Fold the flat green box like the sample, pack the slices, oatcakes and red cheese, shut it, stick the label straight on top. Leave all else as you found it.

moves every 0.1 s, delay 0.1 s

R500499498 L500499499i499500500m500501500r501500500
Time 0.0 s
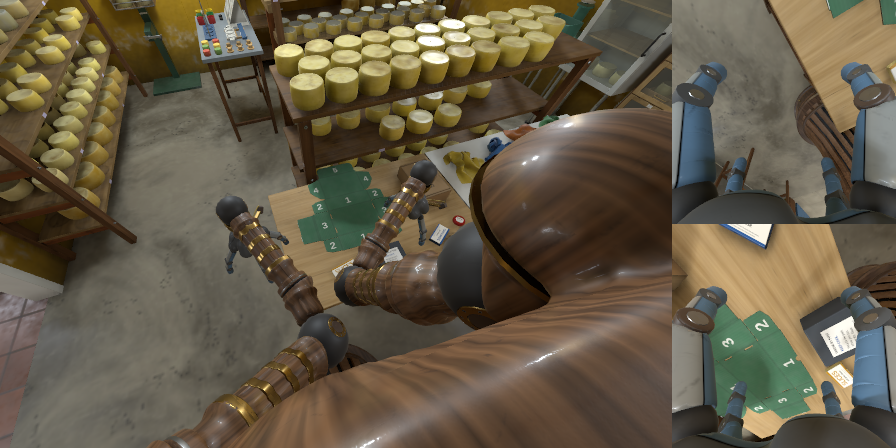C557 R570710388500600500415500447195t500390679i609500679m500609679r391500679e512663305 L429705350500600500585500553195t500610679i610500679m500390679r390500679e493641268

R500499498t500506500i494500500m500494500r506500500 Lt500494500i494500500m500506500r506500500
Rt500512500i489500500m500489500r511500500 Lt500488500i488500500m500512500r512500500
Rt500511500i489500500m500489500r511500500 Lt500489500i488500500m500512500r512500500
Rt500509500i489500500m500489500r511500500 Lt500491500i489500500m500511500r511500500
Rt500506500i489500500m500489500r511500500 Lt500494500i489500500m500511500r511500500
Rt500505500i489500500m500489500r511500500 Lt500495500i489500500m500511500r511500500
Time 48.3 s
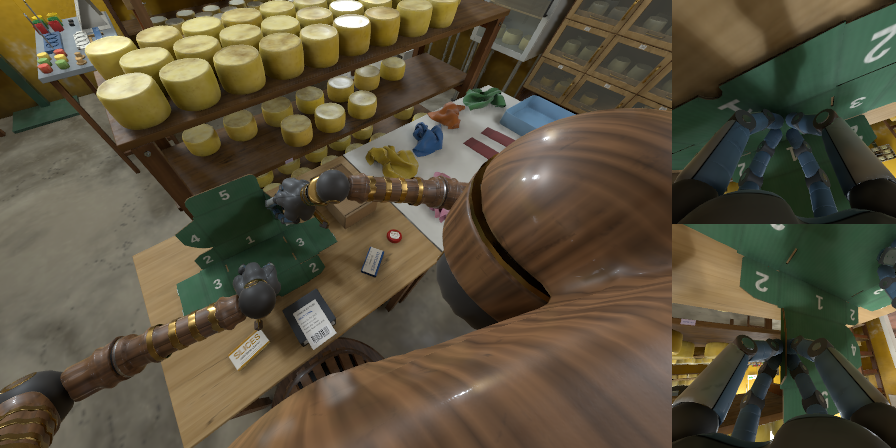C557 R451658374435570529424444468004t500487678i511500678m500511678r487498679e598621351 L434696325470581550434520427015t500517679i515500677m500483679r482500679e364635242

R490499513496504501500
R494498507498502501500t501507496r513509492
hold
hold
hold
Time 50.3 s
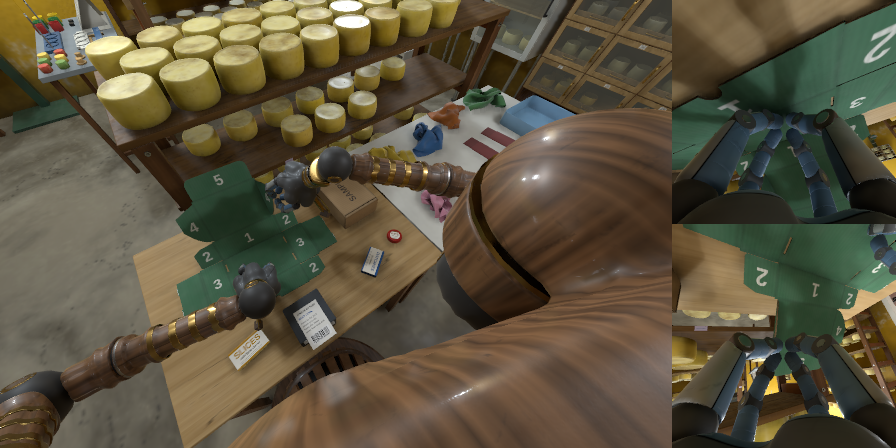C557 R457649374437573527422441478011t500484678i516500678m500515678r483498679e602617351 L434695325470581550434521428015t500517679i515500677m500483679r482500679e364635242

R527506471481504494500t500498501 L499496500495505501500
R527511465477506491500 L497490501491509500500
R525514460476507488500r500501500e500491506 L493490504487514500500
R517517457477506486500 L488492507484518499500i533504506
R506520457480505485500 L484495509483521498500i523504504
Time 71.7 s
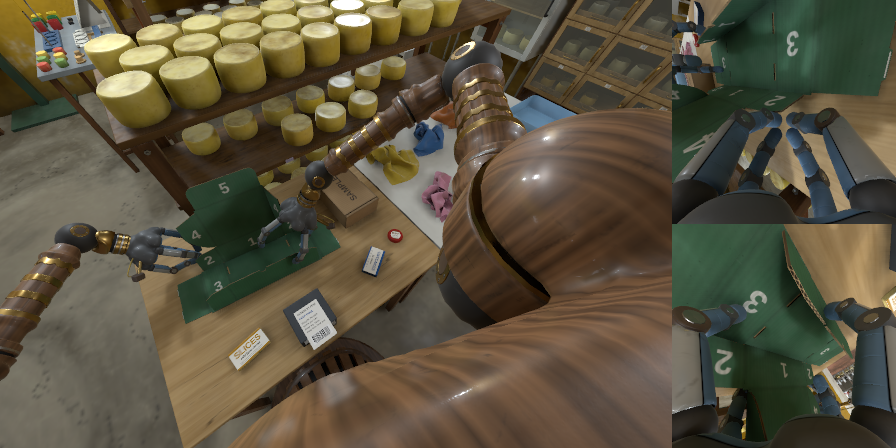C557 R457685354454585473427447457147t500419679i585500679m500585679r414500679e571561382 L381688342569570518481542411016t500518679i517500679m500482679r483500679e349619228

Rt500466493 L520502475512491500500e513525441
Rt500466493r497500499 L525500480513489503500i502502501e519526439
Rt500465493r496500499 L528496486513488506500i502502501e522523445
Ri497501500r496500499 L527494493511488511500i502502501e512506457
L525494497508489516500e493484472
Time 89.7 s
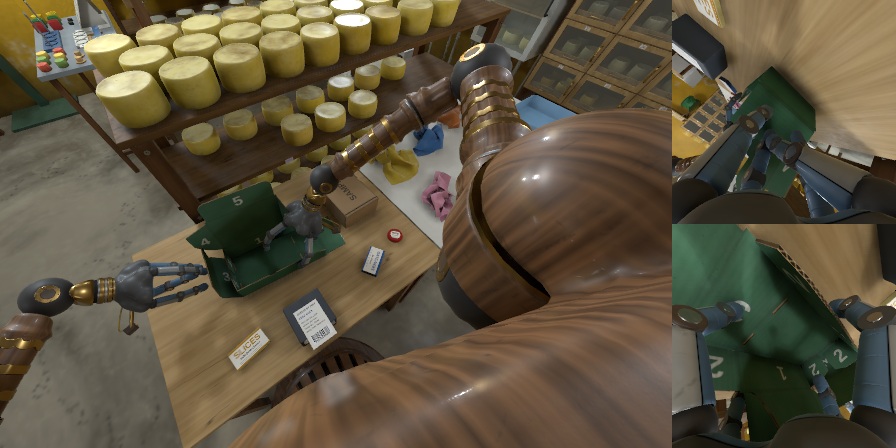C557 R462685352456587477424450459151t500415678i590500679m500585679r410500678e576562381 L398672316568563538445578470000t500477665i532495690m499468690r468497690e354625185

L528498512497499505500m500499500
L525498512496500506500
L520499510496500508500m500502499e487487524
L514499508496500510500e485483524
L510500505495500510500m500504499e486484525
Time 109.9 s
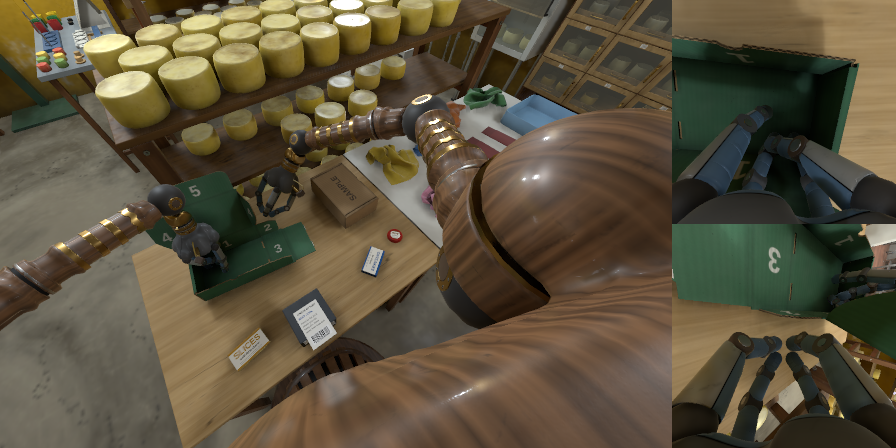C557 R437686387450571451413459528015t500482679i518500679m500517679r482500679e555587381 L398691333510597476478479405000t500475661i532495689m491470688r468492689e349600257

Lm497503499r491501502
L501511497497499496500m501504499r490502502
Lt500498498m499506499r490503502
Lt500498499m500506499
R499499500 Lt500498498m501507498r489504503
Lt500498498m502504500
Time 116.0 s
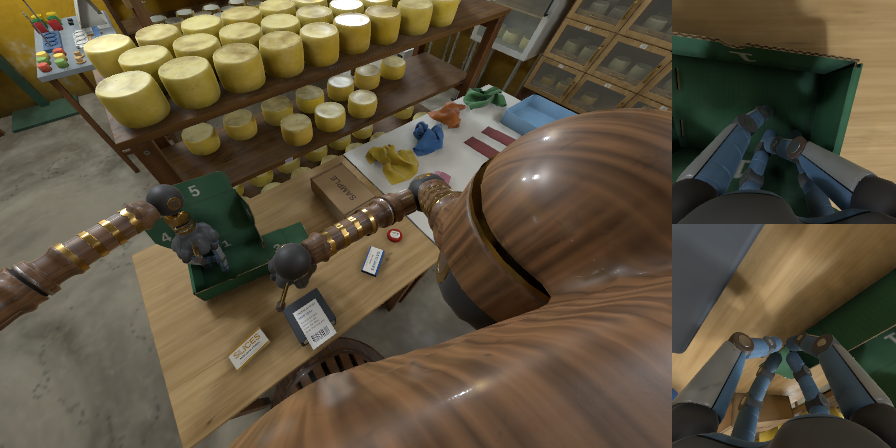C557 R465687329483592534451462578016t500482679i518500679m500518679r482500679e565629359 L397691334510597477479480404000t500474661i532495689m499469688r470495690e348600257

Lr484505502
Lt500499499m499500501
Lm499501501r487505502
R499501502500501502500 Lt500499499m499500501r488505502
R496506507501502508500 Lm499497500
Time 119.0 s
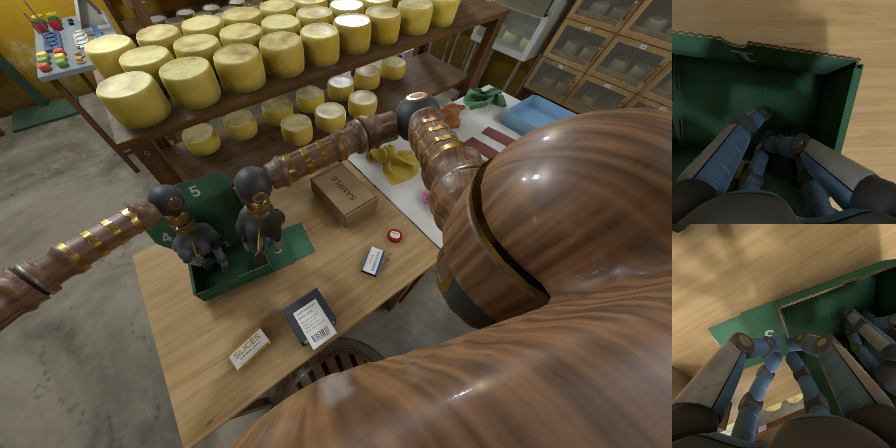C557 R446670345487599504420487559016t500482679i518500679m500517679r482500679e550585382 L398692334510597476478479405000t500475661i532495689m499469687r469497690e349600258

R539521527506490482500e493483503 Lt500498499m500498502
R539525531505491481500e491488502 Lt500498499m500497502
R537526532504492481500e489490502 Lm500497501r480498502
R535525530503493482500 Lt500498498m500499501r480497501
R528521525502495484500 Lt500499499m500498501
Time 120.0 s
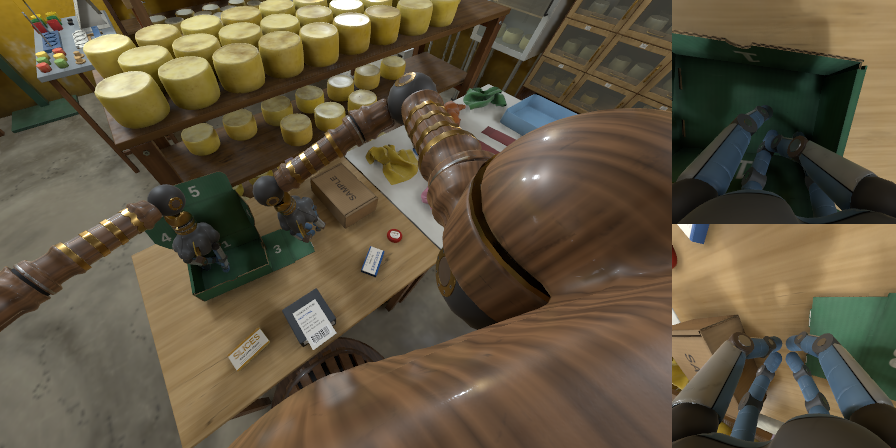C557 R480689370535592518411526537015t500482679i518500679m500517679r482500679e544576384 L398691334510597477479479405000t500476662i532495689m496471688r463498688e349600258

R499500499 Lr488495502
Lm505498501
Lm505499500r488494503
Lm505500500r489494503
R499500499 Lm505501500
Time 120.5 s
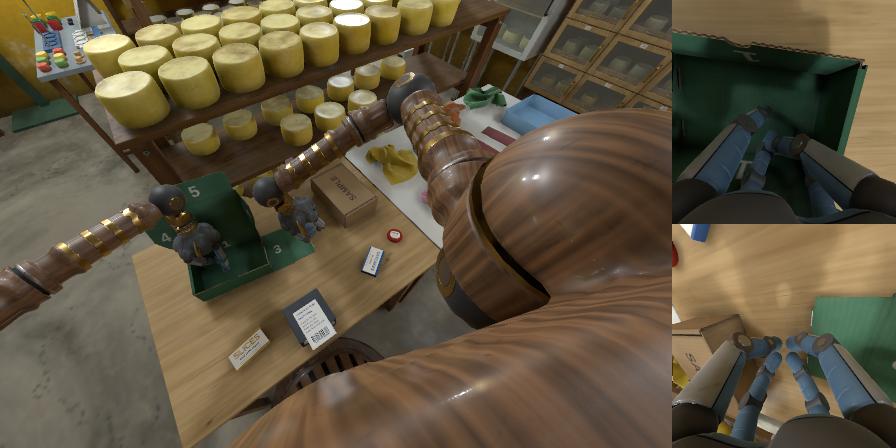C557 R480689371535592518411526537015t500482679i518500679m500517679r482500679e544576384 L398692334509597477479479405000t500476661i532495689m497471688r465498688e349600258

Lm504501500r481494503
R499500499 Lt500498499m503502500r482494503
Lt500499499m502504499r483494503
Lm502505499
Lm501506498
R499506497500500498500e490504499 Lm501507498r484494503
R497515495500500495500e480509498 Lm501508498
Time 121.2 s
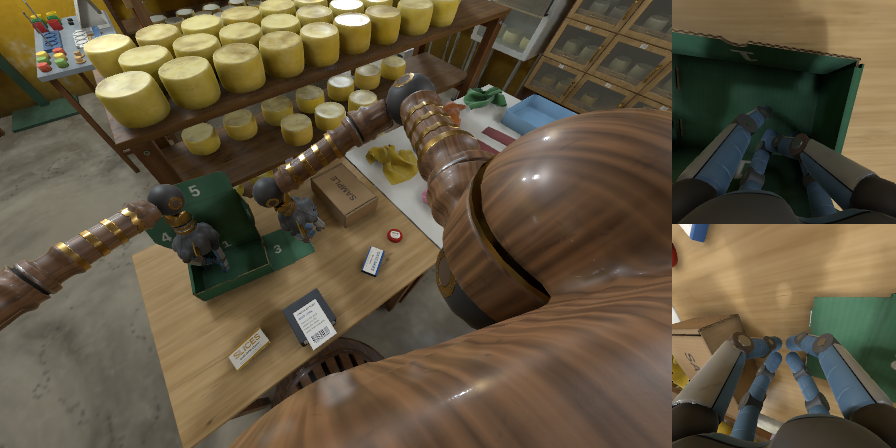C557 R480689370535592519411526537015t500482679i518500679m500517679r482500679e544577384 L398691334510597476479478405000t500476661i532495689m501471688r467497689e349600258

R496516496500500495500 Lm499499500r485495503
R496510497 Lm499497500r486495503
R493505496 Lr486495503
R488502493 Lm499495500r486495503
R489501494i502501501 Lm499496501
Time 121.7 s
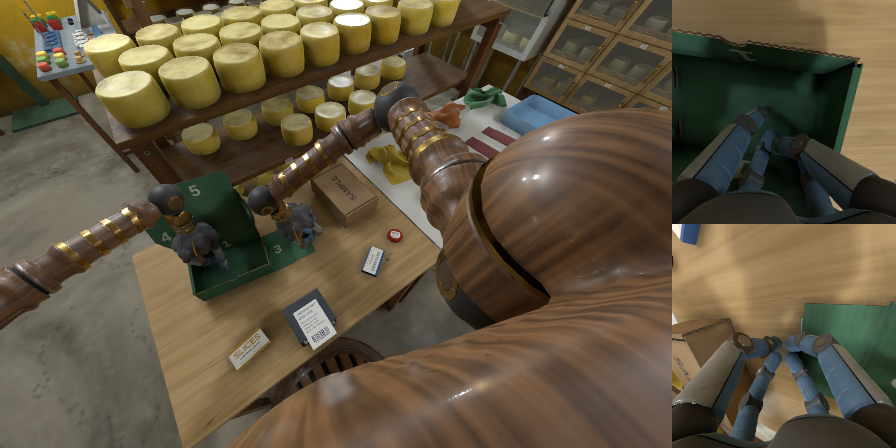C557 R478695369540590518413532537014t500482679i516499678m499516678r482500679e536581383 L398691333509597476479478405000t500476661i532495689m500470688r469496689e349600258

R494501497500500501500i503502501 Lt500499499m499496501r487496502
R497500499496500509500i505504502m504505502 Lm499496502r486496502
R500500500491500519500i506505502m505506503e554497503 Lt500498499m499498501r486496502
R502500501488500524500i508506503 Lr483496502
R502500501488499526500i509507504m507508504 Lm498498501r484496502
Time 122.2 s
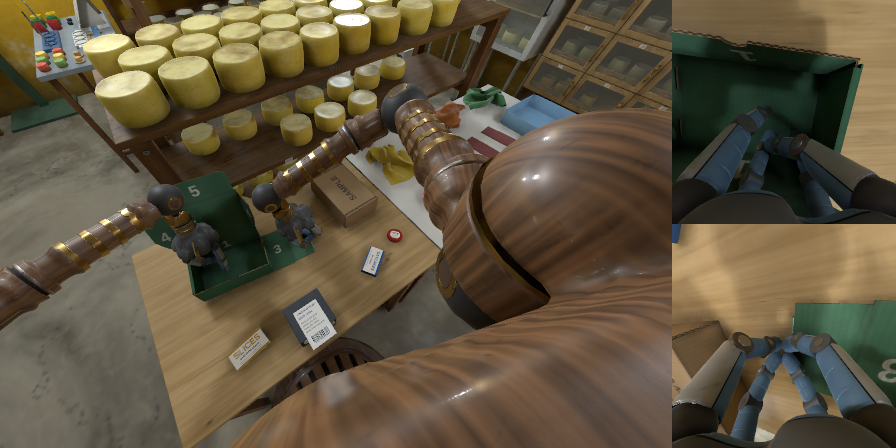C557 R477696368529595513409523536011t500483679i513496677m496513676r482500679e545581383 L398691333510597476479479405000t500475661i532495689m500469688r469496690e349600258

R501498500489499524500i509508504m507510504
R500496499490500520500i510509504m508511505 Lt500499499m499499501
R497495498489500522500i510509504m508511505e556507482 Lm499497501r487496502
R495494497486500527500i511509505m508511505e562511475 Lm499498501r488496502
R495493497485500531500i511510505m508512505e563525465 Lt500499499
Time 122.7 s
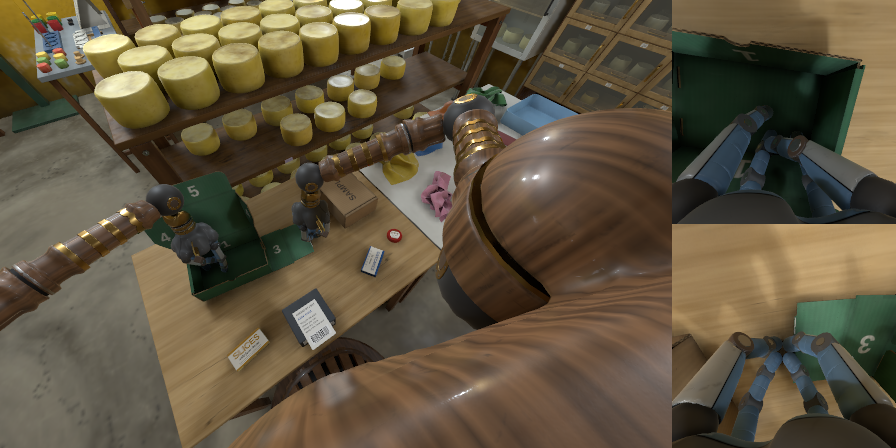C557 R477695368488599493406491534012t500483679i515497677m498514677r482500679e581585376 L397691333510597476479479405000t500475661i532495689m499470688r467497689e348600257

R493493496485500532500i511511505m509513506e558540457 Lm499499500r486495503
R491490496490497529500i512512505m509514506 Lt500499499m500501500
R490486494497491525500i512512505m509515506 Lr489495502
R487482492503486521500i511511505m508514506 Lr490494501
R484480489508483520500i508505504 Lm500504499
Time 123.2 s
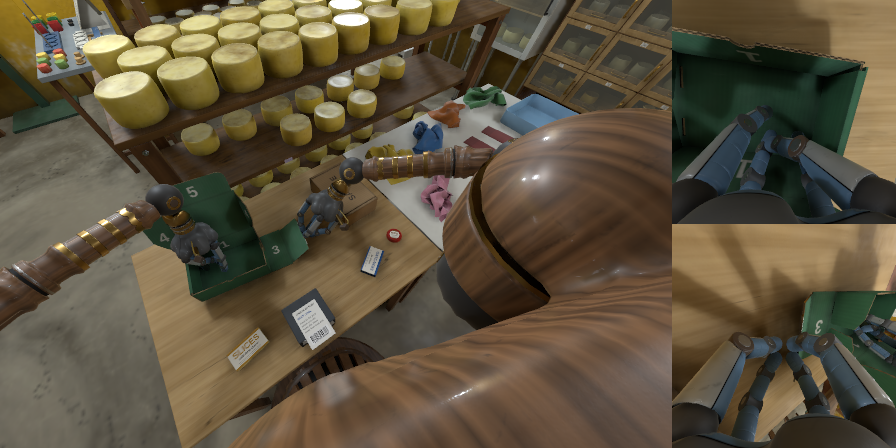C557 R474689367443577472419452533017t500483679i520504679m502519679r482500679e607601356 L396691334510597476480478405000t500475661i532495689m499469689r465497690e347600257

R482477488512482519500i499497500 Lm500505498r491494501
R481476487515482517500i493492497m502502501e498515492 Lm499506498r491493502
R480478486516482513500i491492496m501499499 Lr492493502
R479481487515484510500m500497499 Lm500500499
R481486488512488507500m499496498 Lt500500499m500497500r489493502
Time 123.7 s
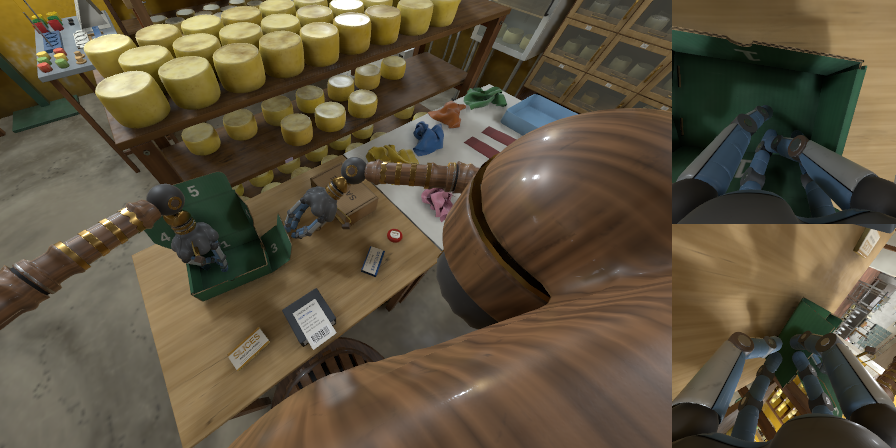C557 R465677361431564467434425492024t500482679i521502680m506526682r482500679e609611349 L397691334509597476479478405000t500475661i532495689m499470688r467497690e348600258

R487491492508493505500m498497499 Lt500499499m500496500r494493501
R493495496504496503500m498497499 Lt500500499
Rm497498499 Lt500499499m499496501r491494501
R499500499m496499499 Lr492494501
Lt500498499m499498501r491494501
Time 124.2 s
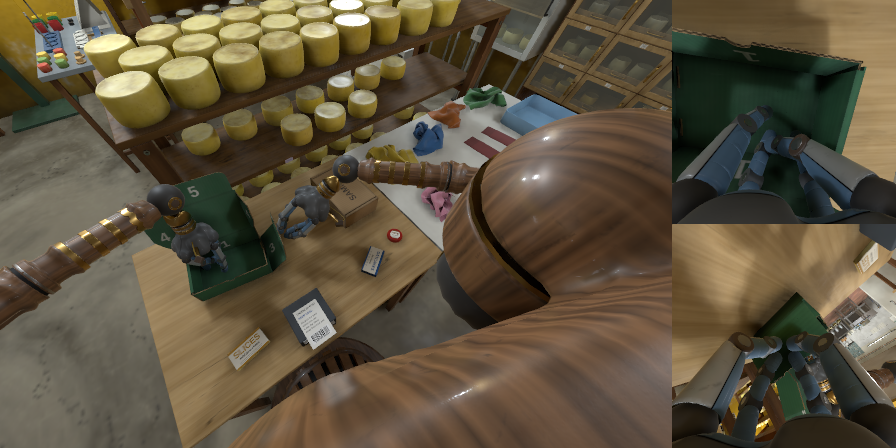C557 R459672358430563466443422473017t500482679i518500679m504519679r482500679e607612351 L397691334509597476479479405000t500475660i532495689m500469688r468496690e348600258

Rm496500500 Lt500499500m499498501r489494501
R499500499m499500501 Lt500499499m499499501
Rt500504500i501500501r499500501 Lt500499499r491494501
Rt500514498i500501502m500504504r495501505 Lm499500501
Rt500532490i508503508m500514510r495503506 Lm499498501r493493501
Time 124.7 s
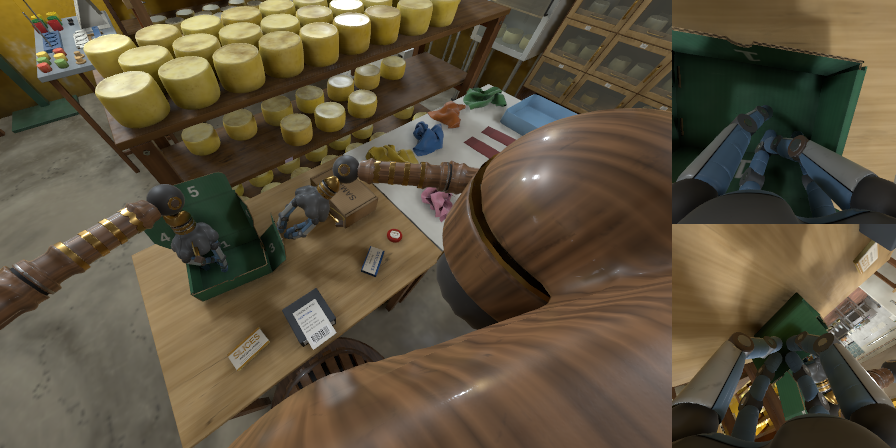C557 R459672358430563466443422473014t500483679i518500679m500517679r482500679e607612351 L397691334509597476479478405000t500474661i532495689m499469688r466497690e348600258

Rt500538484i507504507m499513510r488503509 Lt500499499m499499501
Rt500529485i510504507m499509506r492503506 Lm499500500
Rm499500501 Lt500499499m499501500r494492501
Ri504501502m500502501r498501501
Rt500503498r499500500 Lt500499499m500502499r495492501
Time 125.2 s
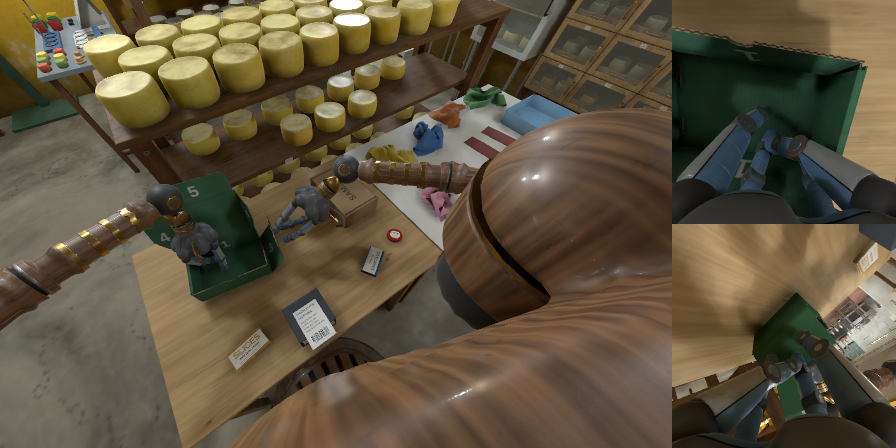C557 R459672358430563466443422473000t500522665i531505689m500530689r469504690e607612351 L397691334510597476479479405000t500475661i532495689m499470688r466497690e348600258

Lm500503499
Lm500504499r495492501
Rt500506495m499500500 Lm499503499
R493499495501501499500m499501500 Lm499504499r495492501
R485498489 Lm499505498r495491501
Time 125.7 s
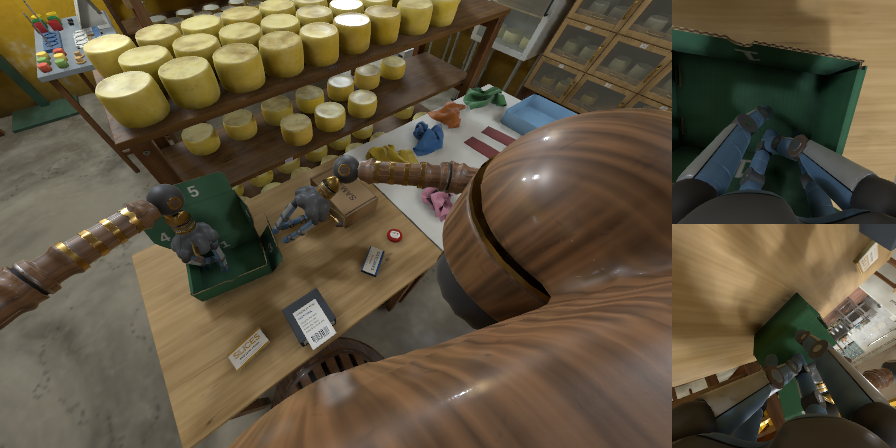C557 R459672358430563466443422473000t500523665i532505690m500532690r468504689e607612351 L397691334509597476479478405000t500475661i532495689m499470688r467497690e348600258

R478498485501501497500m500499499e483493517 Lt500500499m499506498r493491501
R474498485502501495500e475488524 Lm499505498
R474498486504501494500 Lm500500499r493491501
R477499489504500493500m500497499 Lt500499499m500497500r492491501
R482500491504500491500 Lm500496501
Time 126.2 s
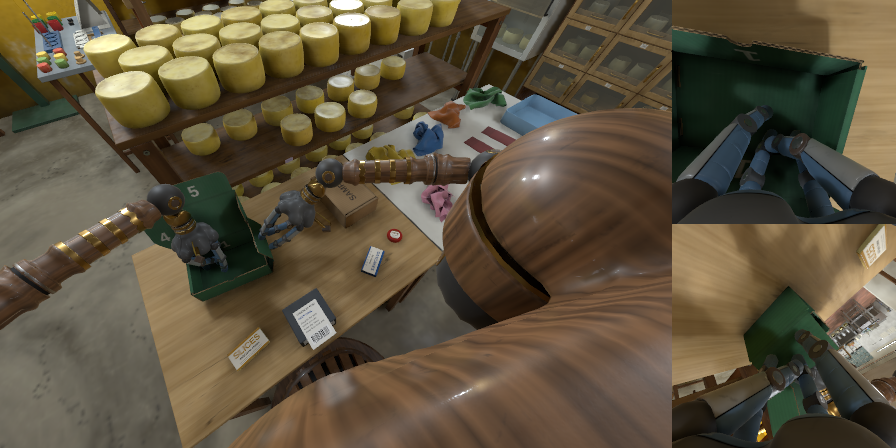C557 R448671351434569469437427472000t500525663i532505690m499533689r468504690e597608360 L397691334509597476479478405000t500476661i532495689m499471687r468497690e349600258

R487501493505500489500 Lt500498499r491492501
R492504496505500491500m500496500 Lt500499500m500497501r492492501
R498507499503500494500 Lt500499499m500499501
R504510501 Lr493492500
R506511503500500500500t500505496m500496499 Lt500499499r492492500
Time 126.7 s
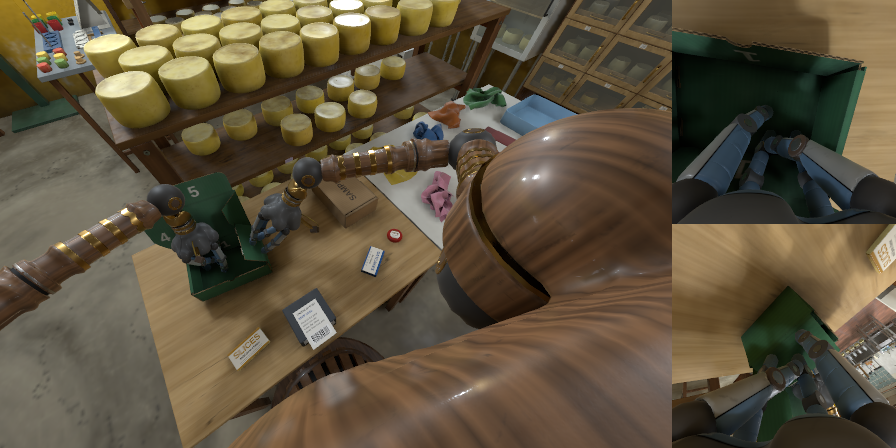C557 R443672349445579474428439467000t500525663i532505690m499534690r468504690e585601370 L397691334509597476479478405000t500474660i532495689m499469688r468496690e349600258

R505512503498500504500e511510491 Lr490492500
R503513501496500508500e515518485 Lm499500500r494492500
R502514500496500509500m499493499e516523481 Lt500499499m499501500r495491500
R501513500496501509500e513523481 Lm499501500r491491501
R500510499499500501500t500503498m500491498 Lm499502500
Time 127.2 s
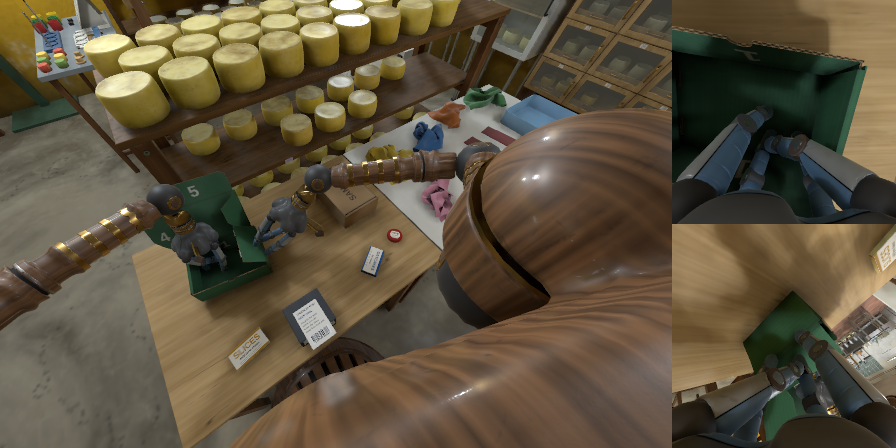C557 R445678350437572470435430470000t500527662i532505690m499537691r468504690e591608363 L397691334510597476479478405000t500475661i532495689m499470688r466497689e349600258

R498505499505500489500i501500500m500494498 Lm499503499
R495502498510500479500t500503497m500492498 Lt500499499m500504499r491491502
R494499497512500473500t500503498m500488497 Lm500506498
R494499497514500471500m500486497 Lr492490502
R493499497514500471500m501484496e425481524 Lm500505499r496490501
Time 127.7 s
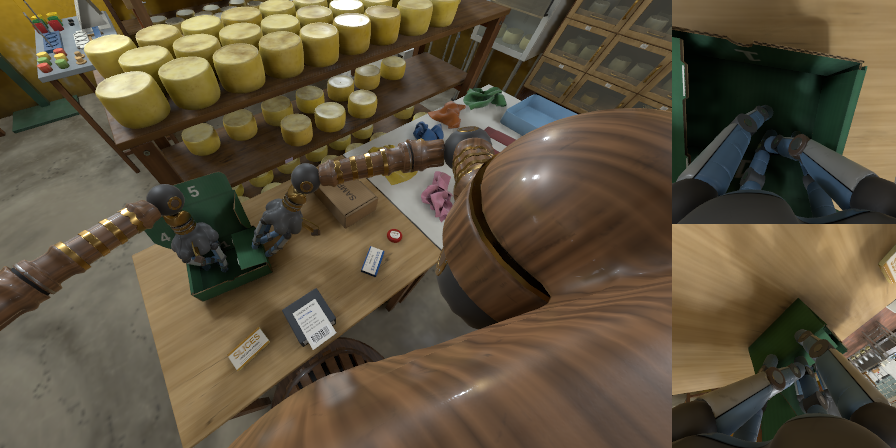C557 R444679349453585477422448465000t500528660i532505689m498540691r468504690e579598373 L397691334510597476479478405000t500475661i532495689m499470688r466497689e348600258

R494499498512500475500t500499500m501484496e436504510 Lm500499500r498491500
R496500498509500482500t500502498m500484496e452507504 Lm500497500r497491500
R499501499506500489500t500502498m500485496 Lt500499499
Rt500501499i500503500m500484496 Lm499495500
Ri500504500 Lm499497501
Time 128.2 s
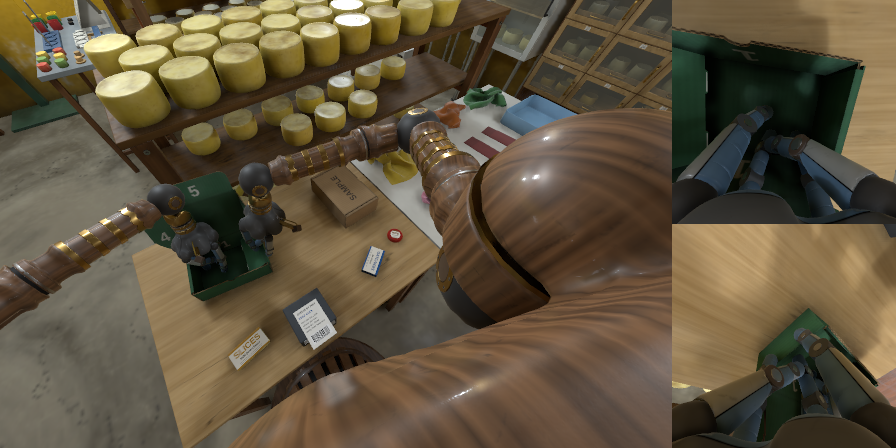C557 R443678349487599494410486458000t500528661i532503689m499535690r468502690e552594380 L397691334509597476479478405000t500475661i532495689m500469688r468496689e349600258

Ri500505500r500502500 Lt500499499m499496501
Rt500500499m500485495 Lt500499500
R501506500501499496500i500506500m500484495 L505511497499500495500t500499499m499498501
R499509498503495492500t500499500r500502500 L505512496503500497500m499497501
R498512498505493490500t500501499m500484495r500503500 L505513495506500499500t500499499m499498501r497493500
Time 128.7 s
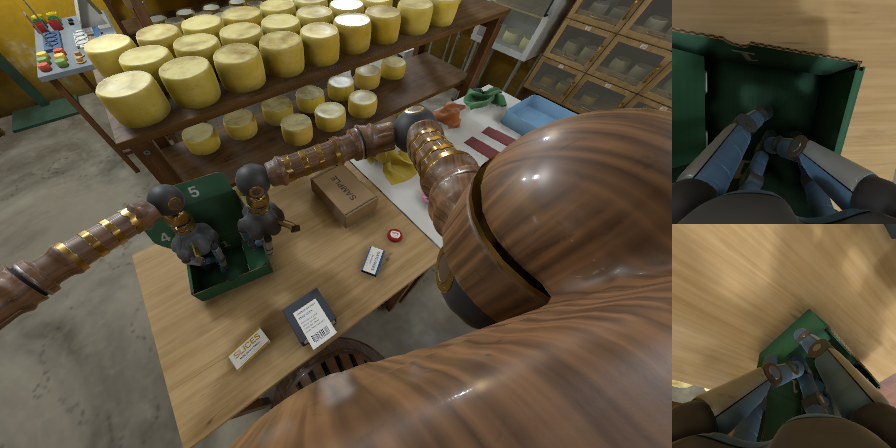C557 R443678349489599495410488458000t500526661i532503690m499534690r468502690e549594380 L397691333509597477479479404000t500474660i532495689m499469688r468495690e348600257

R500515499504495492500i501506500m501484495 L505513494507501499500m499499501
R501516499503497494500i501506500m501484495r499506500 L506512495507501499500t500498499e497507486
R502514500502496495500 L506512496506500500500t500499499m499500501r497493501
R504511501500492497500i501506500m502483495r498508500 L505512496506501500500
R506509502499486499500i502506500 L505513496507501500500t500499499m500502500
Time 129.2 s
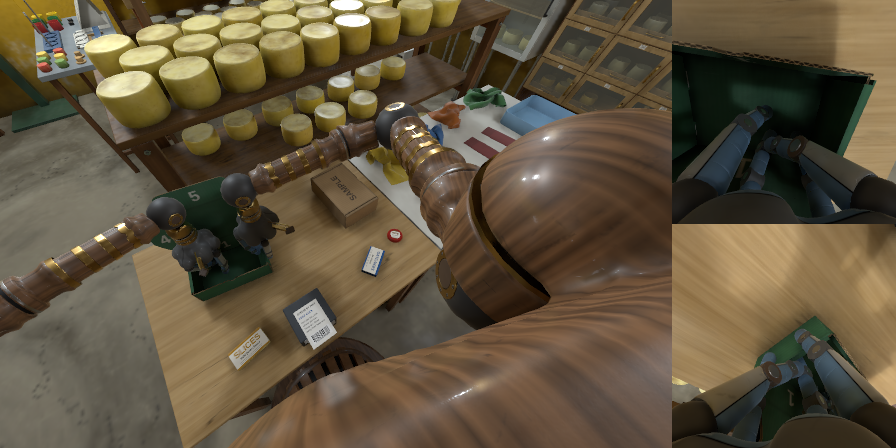C557 R442682348500600501414500449000t500526661i532505690m498532689r470498689e539592381 L398693333502600492481493402000t500474661i532495689m499469688r467496690e345600250

R507508503499482499500i503504500m503483495r497510501 L505512497505501499500t500499499m500504499r495493501
R507506502499481498500r496511501 L504511499502501498500i498500500m500504500
R507505502499482497500i499496500m507482495 Lt500499499i498500500m500502499r497493500
R507504501499483497500t500501499m508481495r497517500e496491502 Li499499500m500499499r498493500
R506503501498486499500t500501499i498496500m509480495r496519500 L501511499t500499499i502499501m500497499r497493500
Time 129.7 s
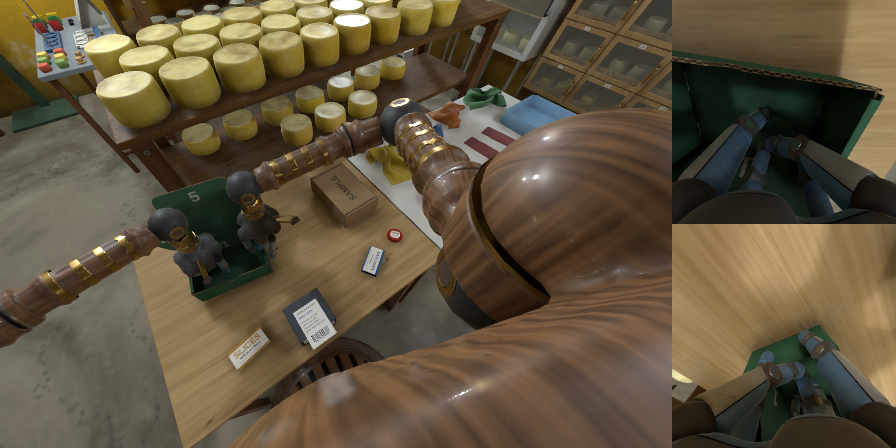C557 R443682350497600499431497427000t500528659i534509690m491538690r469494689e542589382 L399693332499600501480501402000t500475662i529496689m499469689r466497690e344601246

R506502501496491501500t500501500r496521500 Lt500499499i502498501m500500499r499493499
R505501500494494502500t500503498m514476495r495522500 Li503498501m500499499r496493500
R504500500493494503500t500502499m516475494r495522500 Lt500498499i505498501m500503499r499493499
R504500499494495502500t500501500m518471494r495520500 Lr495495500
Rm519468492r494520500 Lt500498499i506497501m500499501r494496500
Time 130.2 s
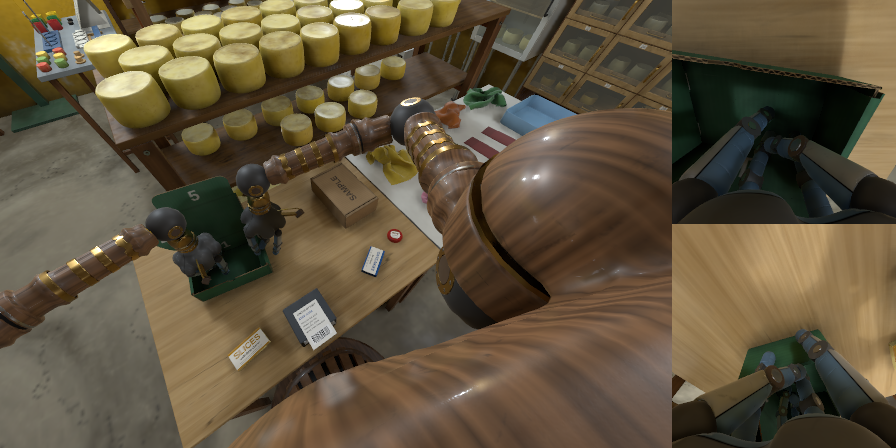C557 R444682350492599491441488420000t500530658i532506690m488542691r470497689e549590381 L399693331501600501480501402000t500474660i529496689m499468688r469494690e344601245

Rm520467492r494521500 Li507497502m500499501r494498500
Rt500499500m521469492r493522500 Lr493498500
Rt500501499m524467491r493523500 Li508496502r492499500
Rm524467490r493524500 Li504496500m500502500r491500500
R502501497500500498500t500500499m527466489r493525500 Li502496500r488501500
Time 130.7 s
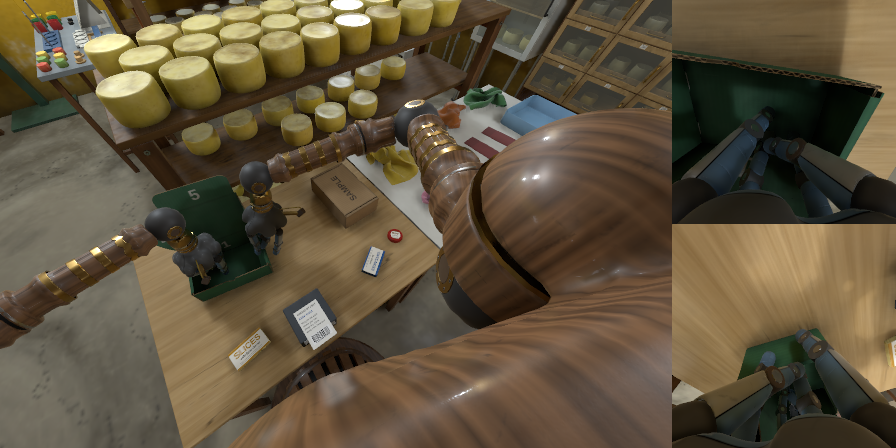C557 R444681350491599488441485420000t500528660i532506690m488540691r471496689e551590381 L399693332501600501480501402000t500473660i529496690m499466689r471493689e344601244

R501502496502506497500m526466488r492526500 Lt500498499i504496500m500502500r489501500
R500503496503509495500m527468488r492527500 Li509495501m500502500r493502499
R500505496503510494500t500498501m528467486r491528500 Li511495502m501506499r493502500
R500506495504510494500t500497502m527467486r490529500e482498501 Lt500499499i512494502m502502500r494502501
R500507494504510494500t500502498m526467485r487529500 Lt500499499i511494502m503502500r494503502
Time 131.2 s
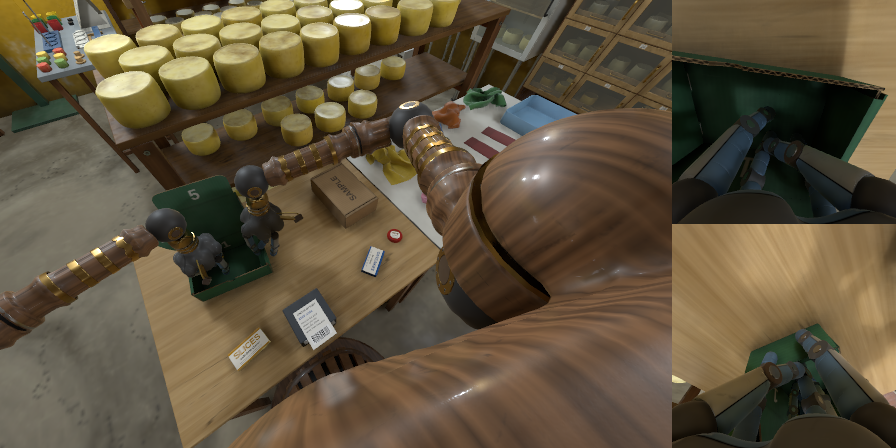C557 R443682350493600494428490431000t500527660i532506690m496539691r473499688e547591381 L399693332501600502479502402000t500473661i528496688m497468689r465494687e344602244

R500509495503509495500t500504497m524467485r488529499 Lt500499499i512495502m504502500r495503502
R501511495501508495500t500503498m522466484r482530500 Lt500500499i510497502r496503502
R503510496501499495500t500497503m519465484r484530499 Li508499502m504502500r496504502
R505508498501487495500t500499502m517465485r483530499 Lt500500499m504502500r497504502
R507506499500480496500t500499501m516464485 Lt500498499i508500502r497505502
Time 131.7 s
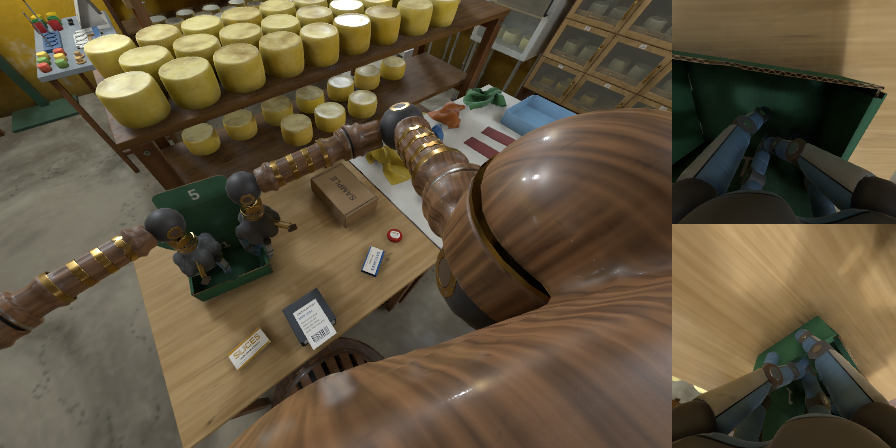C557 R442682349496600500416497446000t500528659i532506690m504534689r473501689e541591381 L399693332502600502479502402000t500474661i532492689m498467689r466494688e344602244

R507505499500477497500t500503498r482532498 Lm503501500r497505502
R507505499500477497500t500503498m518461485r482533498e492490502 Lt500498499i508501502
R507504498501479497500r481534498e492490502 Lt500500499r498505502
R507503498499483499500m523458485r481535498e499495501 Lt500501500m502502499r499506502
R507502498496488501500m526459485r480536498 Lt500497497i510501502
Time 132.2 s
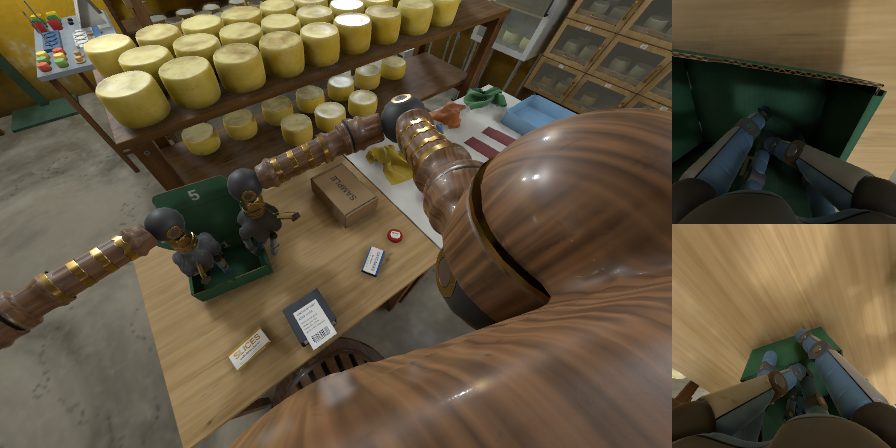C557 R443681350497600498436496423000t500530659i532506690m495541691r473496689e542587382 L399693332501600502479502402000t500474662i533493690m500466690r468495689e344601244

R506501499494491502500m526456484r479537497 Lt500497497i508501501m500502499r494506502
R506500499492492503500m527456484r479538497 Li507501501m499501499
R505499498494493503500m528455484r477539497 Li507501501m499500499r492506502
R504499497497494501500m529454483r477539496 Li508501501r491506502
R503499497m529452482r476539496 Lt500498498i506501501m500502499r491505502
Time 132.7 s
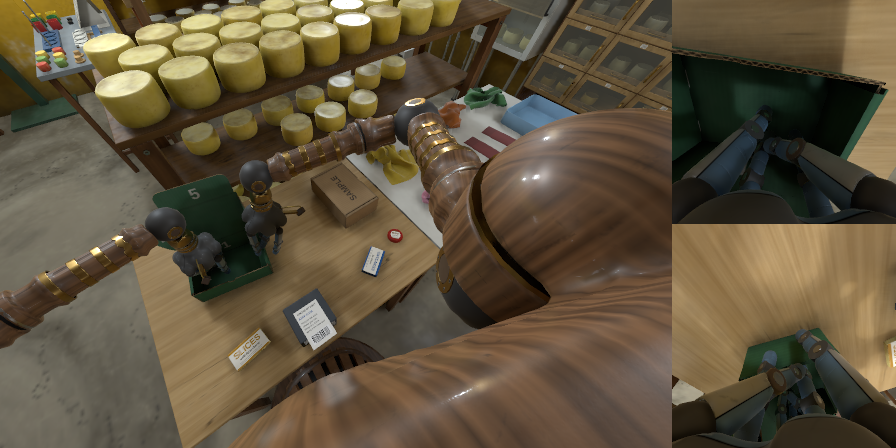C557 R444681350490599488443484419000t500530659i532506690m493543692r473496689e551590380 L399693332501600502479502402000t500473660i533494690m499466689r471496689e344601244

Rm530452481r475539495 Li509500501m500501500r490505502
Rt500501499m531451480r474539495 Li507500500
R502500496499499498500m531450479r473539496 Lt500498499i509500500r489505502
R501502495501505496500m532449478r469539500 Li507501500
R499503495503508494500m532449477r462539501 Li510501500r488505502
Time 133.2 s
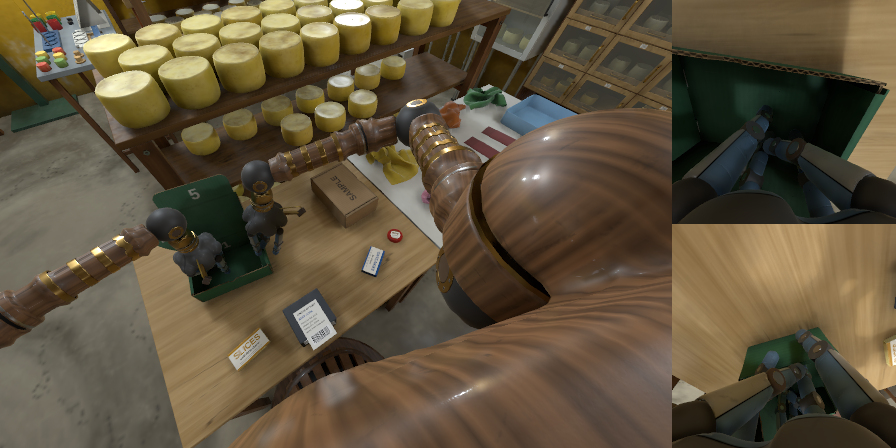C557 R444681350489599488441484421000t500529659i532506690m493542692r477498683e551590381 L399693332500600502479502402000t500472660i532495690m499465689r471497690e344601245

R499505496504510493500m533449476r469540501 Lt500501502
R498506496504510493500m532450476r462540501e479498501 Lt500499500i512501500r488504501
R498508497505510493500t500501499m531450476r469539501e476499500 Li509501499m500502500r490504501
R499510498504509493500m529450474r462538501e478501499 Lt500498498i509501500r487504501
R499513498502508494500t500501499m527451474r469537501 Li507501501m500503500r486504501
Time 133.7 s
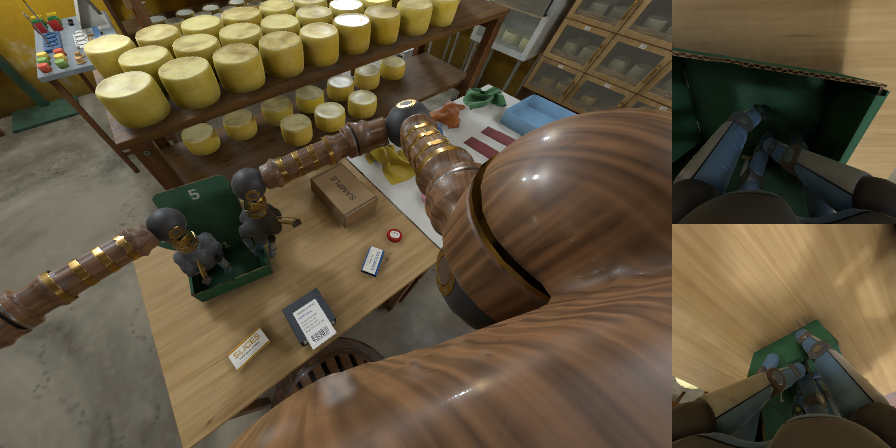C557 R442681349494600497419494441000t500528660i532506690m502536691r474502685e543591381 L399693332500600502479502402000t500471660i536495688m499466689r471497690e344602245

R501512499502498494500t500501499m523451474r464537500 Lr486504501
R504510500502484494500m522454474 Li503501502m500504500r485504501
R505508501501477495500t500501498r466538500 Li502500502r485503500
R506507501500475496500m521453474 Li501500502r482503501
R507506501500475496500t500500499m521453476r468540499 Lm500503499r480503501
